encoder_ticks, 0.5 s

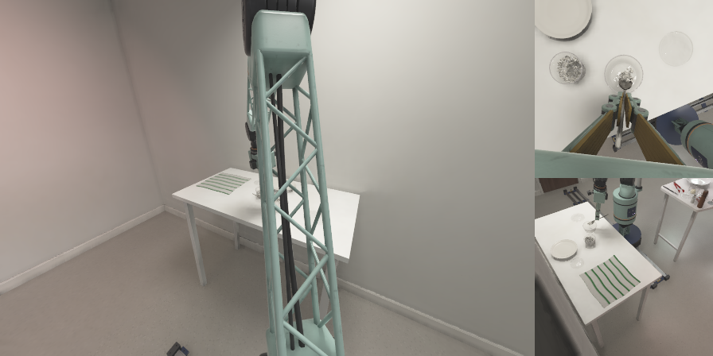R joints 52 23 105 -13 49 -104, 428 -599 1030, -9 -15 -98, -86 51 0, 6. Torso joints 8. Base. Camera 25 129 1474, 45 -80 -39, -87 -49 0
2639,2312,3238,1906,2610,870,6,8,0,0,2048

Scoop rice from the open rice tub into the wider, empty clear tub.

2761,2365,3129,2172,2770,597,0,8,0,0,2048
